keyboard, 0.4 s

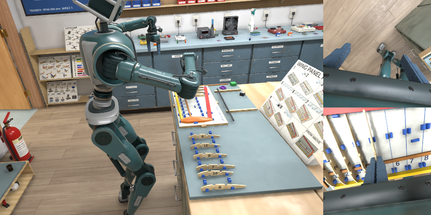R 121 572 1151, 1 100 -1, 4 -1 -100, 2. L -83 444 1608, 0 100 1, 59 1 -81, 110. Base. Camera 637, -3 49 87, 100 6 0

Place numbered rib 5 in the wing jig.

R> a2 f8 x2
